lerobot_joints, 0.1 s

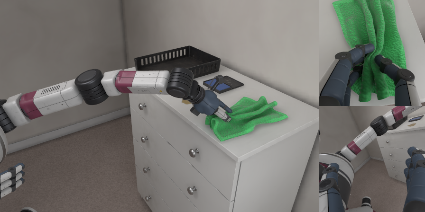R joints 170 74 70 141 4 -25 34, 453 -54 309, 0 100 -7, 96 -2 -27, 126, tips 0 -75 145, 23 74 147, 0 74 147, -23 74 147. L joints 145 24 79 37 67 69 -38, 966 408 215, 60 42 -68, 57 -82 1, 19, tips 0 14 146, 23 -5 148, 0 -22 147, -23 -11 148. Torso joints 15. Camera 945 -408 726, -21 83 -51, 97 24 -2
{"right_j1.pos": 169.5, "right_j2.pos": 73.9, "right_j3.pos": 69.6, "right_j4.pos": 141.4, "right_j5.pos": 4.3, "right_j6.pos": -25.4, "right_j7.pos": 34.3, "right_grip.pos": 100, "right_thumb_x.pos": 0.0, "right_thumb_y.pos": -75.3, "right_thumb_z.pos": 145.1, "right_index_x.pos": 23.0, "right_index_y.pos": 73.6, "right_index_z.pos": 146.7, "right_middle_x.pos": 0.0, "right_middle_y.pos": 73.6, "right_middle_z.pos": 146.7, "right_ring_x.pos": -23.0, "right_ring_y.pos": 73.6, "right_ring_z.pos": 146.7, "left_j1.pos": 144.8, "left_j2.pos": 23.9, "left_j3.pos": 79.2, "left_j4.pos": 37.5, "left_j5.pos": 66.8, "left_j6.pos": 68.9, "left_j7.pos": -38.0, "left_grip.pos": 15, "left_thumb_x.pos": 0.0, "left_thumb_y.pos": 14.4, "left_thumb_z.pos": 145.5, "left_index_x.pos": 23.0, "left_index_y.pos": -4.7, "left_index_z.pos": 147.6, "left_middle_x.pos": 0.0, "left_middle_y.pos": -22.4, "left_middle_z.pos": 146.7, "left_ring_x.pos": -23.0, "left_ring_y.pos": -11.0, "left_ring_z.pos": 147.8, "t1.pos": 14.6}

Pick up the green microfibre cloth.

{"right_j1.pos": 169.5, "right_j2.pos": 73.9, "right_j3.pos": 69.6, "right_j4.pos": 141.3, "right_j5.pos": 4.4, "right_j6.pos": -25.4, "right_j7.pos": 34.3, "right_grip.pos": 100, "right_thumb_x.pos": 0.0, "right_thumb_y.pos": -75.3, "right_thumb_z.pos": 145.1, "right_index_x.pos": 23.0, "right_index_y.pos": 73.6, "right_index_z.pos": 146.8, "right_middle_x.pos": 0.0, "right_middle_y.pos": 73.6, "right_middle_z.pos": 146.8, "right_ring_x.pos": -23.0, "right_ring_y.pos": 73.6, "right_ring_z.pos": 146.8, "left_j1.pos": 144.8, "left_j2.pos": 23.8, "left_j3.pos": 79.3, "left_j4.pos": 37.4, "left_j5.pos": 66.8, "left_j6.pos": 68.7, "left_j7.pos": -37.9, "left_grip.pos": 13, "left_thumb_x.pos": 0.0, "left_thumb_y.pos": 12.5, "left_thumb_z.pos": 144.9, "left_index_x.pos": 23.0, "left_index_y.pos": -0.3, "left_index_z.pos": 146.4, "left_middle_x.pos": 0.0, "left_middle_y.pos": -22.5, "left_middle_z.pos": 146.7, "left_ring_x.pos": -23.0, "left_ring_y.pos": -3.0, "left_ring_z.pos": 146.8, "t1.pos": 14.4}
